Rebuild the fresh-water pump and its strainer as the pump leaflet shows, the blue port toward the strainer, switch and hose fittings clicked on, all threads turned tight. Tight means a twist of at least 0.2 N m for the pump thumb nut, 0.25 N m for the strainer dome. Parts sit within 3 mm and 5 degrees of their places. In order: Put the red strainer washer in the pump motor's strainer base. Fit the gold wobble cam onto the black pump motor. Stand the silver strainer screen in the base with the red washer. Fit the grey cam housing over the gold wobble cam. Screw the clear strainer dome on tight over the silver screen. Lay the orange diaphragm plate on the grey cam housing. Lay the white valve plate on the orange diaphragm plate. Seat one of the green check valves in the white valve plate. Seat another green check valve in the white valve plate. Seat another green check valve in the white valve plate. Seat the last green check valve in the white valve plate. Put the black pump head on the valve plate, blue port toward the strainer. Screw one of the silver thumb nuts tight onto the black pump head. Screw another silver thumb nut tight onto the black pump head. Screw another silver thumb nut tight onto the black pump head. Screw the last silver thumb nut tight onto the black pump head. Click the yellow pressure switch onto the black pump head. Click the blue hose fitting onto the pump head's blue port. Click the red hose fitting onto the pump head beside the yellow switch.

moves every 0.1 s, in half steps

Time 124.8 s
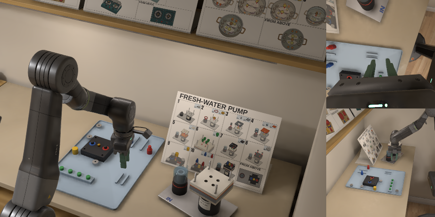C534 R471772566502600499483499402030e431647514

R404540527501480502500
R404538527501480502500
R405538525501482502500
R405540525501482502500
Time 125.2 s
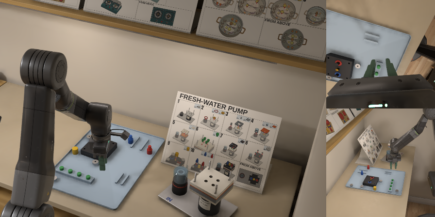C534 R450781572501600500497500400030e423649521

R414542521501482502500
R427544518499484502500
R454538511
R478530505
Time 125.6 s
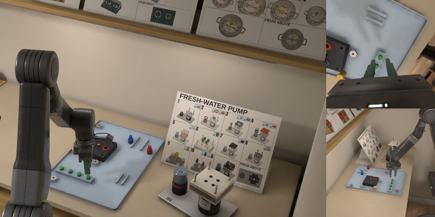C534 R437789576500600499506499400030e417653529

R494516500502500501500
hold
hold
hold
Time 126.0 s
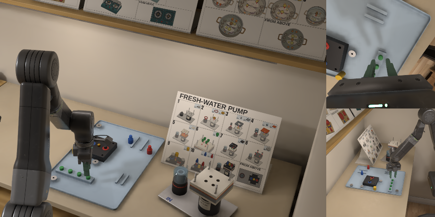C534 R437791576500600500506500400030e416654530

hold
hold
R501498496
R503500497
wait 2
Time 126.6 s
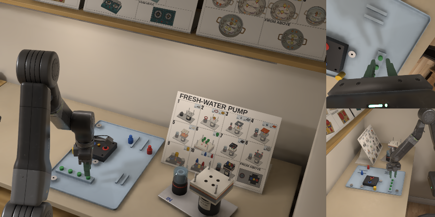C534 R437791576500600500506500400030e417654530

hold
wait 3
R499514498
R499530498
R500536500
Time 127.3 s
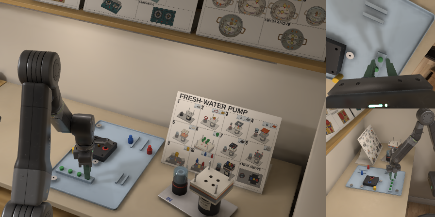C534 R437795576500600500506500400030e417656533

R501528498
R501514498
R499504498500500500470
hold
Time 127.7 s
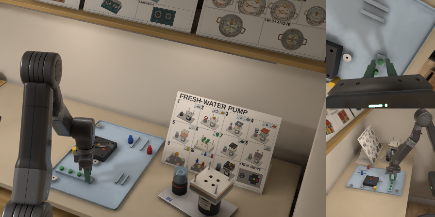C534 R437798576500600500506500400030e417658536

hold
hold
hold
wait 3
R501486498
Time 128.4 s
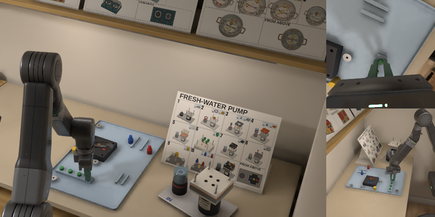C534 R437798576500600500506500400015e417658536

R505470497
R523452490
R548444484
R572446478
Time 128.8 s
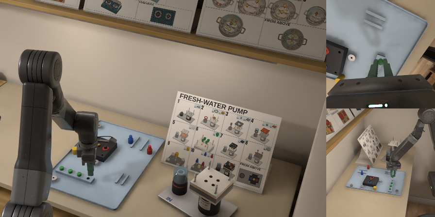C534 R442789575500600500506500400015e419653529

R587454475
R594458473500498500500
R594458471
R594458471
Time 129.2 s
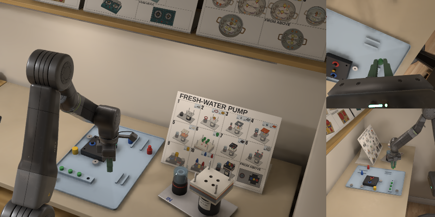C534 R461780569499600500507500400015e428650520

R594458473
R594458473
R594458473
R594458473499498498500
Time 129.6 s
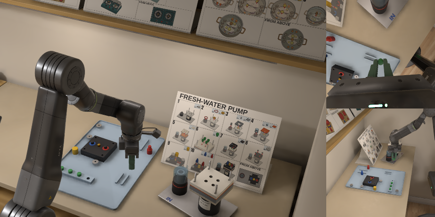C534 R482771564499600500507500400015e436649515

R594458473
R592460472500498500500
R592460472
R593458471
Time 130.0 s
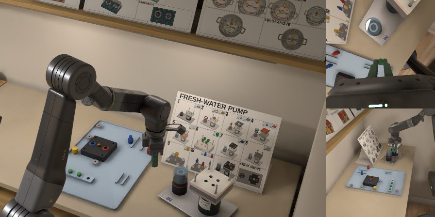C534 R502762558499600500508500400015e444650511

R592458472
R592460472
R594460473
R594464471501498498500
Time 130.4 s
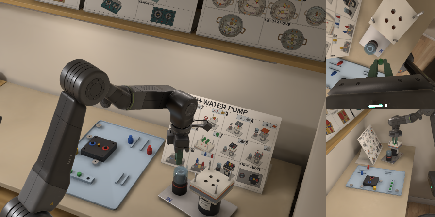C534 R523754552499600500508500400015e453652510

R596470472
R596480472
R596490472
R592508472
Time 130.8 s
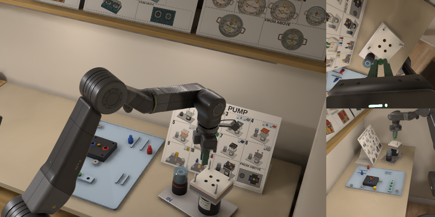C534 R544750546499600500509500400015e465659510

R581526476498498499500
R547544486
R514550495501500498500
R496540499
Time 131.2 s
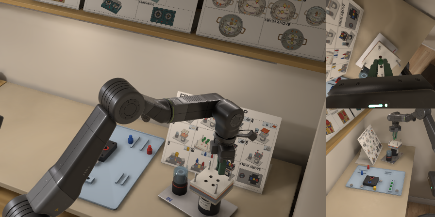C534 R556758543499600500510500401015e475667512

R496524499
R497512497
hold
hold
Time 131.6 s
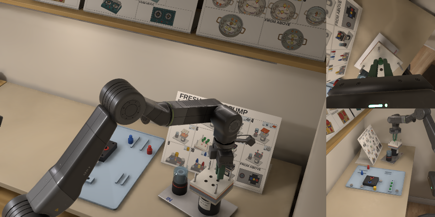C534 R556762543500600500510500400015e476668512

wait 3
R496496499
hold
R496498499
hold
R496498499
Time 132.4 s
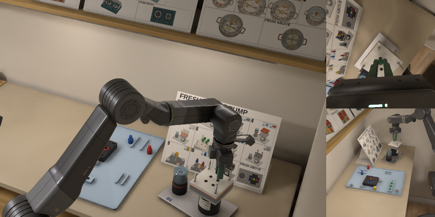C534 R556762543500600500510500400015e475668512

hold
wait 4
R498500499
R496504499
R496508499
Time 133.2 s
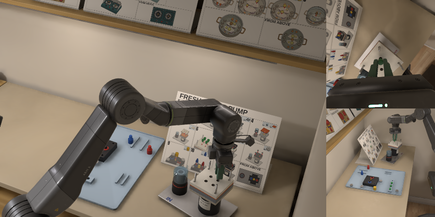C534 R555762543500600500510500400015e475668512

R496510499
R496510499
R497510497
R497508497
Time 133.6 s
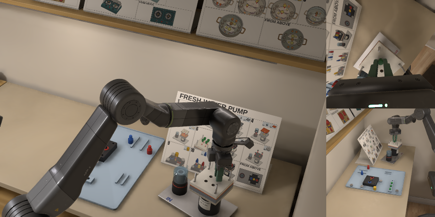C534 R555765543500600500510500400015e476668513

R499508498
R498506499
hold
hold
hold
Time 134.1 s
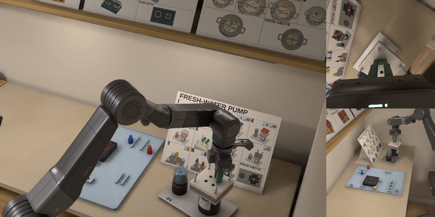C534 R555766543500600500510500400015e476669513

R499498498500500500511
hold
hold
R496498499
hold
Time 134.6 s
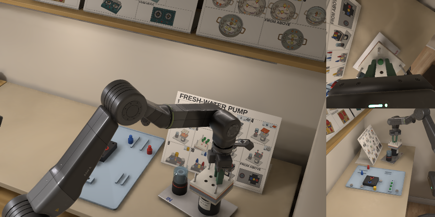C534 R555766543500600500510500400026e476669513

hold
R498490499
R499478498
R497462497
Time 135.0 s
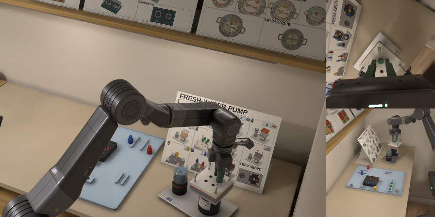C534 R555764544500600500510500400026e476668513

R497446497
R478444505500500500503
R442452516
R411468524
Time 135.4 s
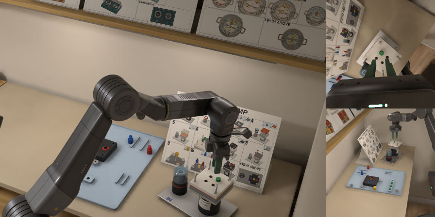C534 R550754545500600500510500400026e470663511

R398486527
R395502528
R395510528500502500500
R395516528
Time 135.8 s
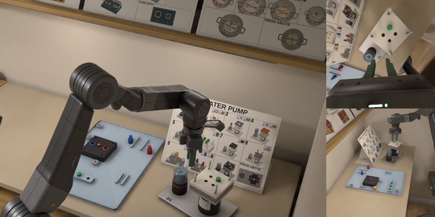C534 R528754551500600500509500400029e456654510

R396522526
R396528526
R398530527
R398530527
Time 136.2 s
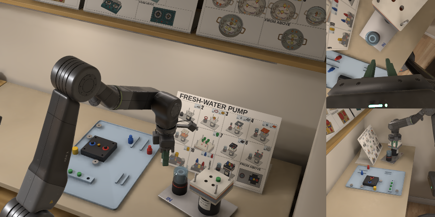C534 R506760557500600500509500400029e445650511

R398532527502502501500
R400532527
R400532527
R400532527
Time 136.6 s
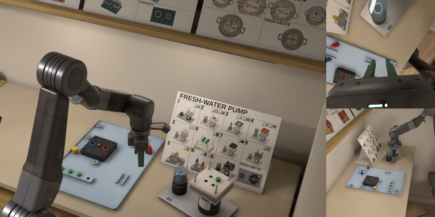C534 R485767564501600500508500400029e436648513

R400532527
R400532526499502502500
R398532525
R400532527
